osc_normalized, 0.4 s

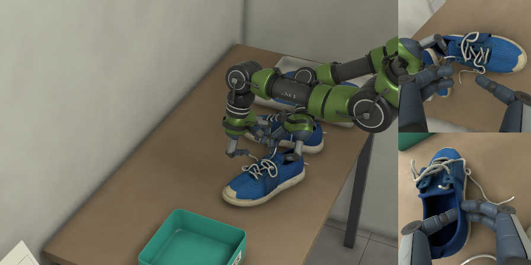R 498 38 53, 37 55 -75, 82 -57 -1, 1, tips 0 -13 126, 12 3 128, -12 7 130. L 533 112 132, -24 -38 -89, 42 79 -45, 34, tips 0 26 130, 12 -25 131, -12 -25 130. Base. Camera 23 1438 1213, 37 -72 -59, -89 -45 -1

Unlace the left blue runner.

[0.000, 0.000, 0.000, 0.000, 0.000, 0.000, 1.00, 0.000, 0.000, 0.000, 0.000, 0.000, 0.000, 0.000, 0.000, 0.000, -0.118, 0.006, -0.080, 0.068, 0.070, -0.204, 0.56, 0.000, -0.035, -0.016, 0.000, 0.024, -0.008, 0.000, 0.025, -0.006, 0.000, 0.000, 0.000]
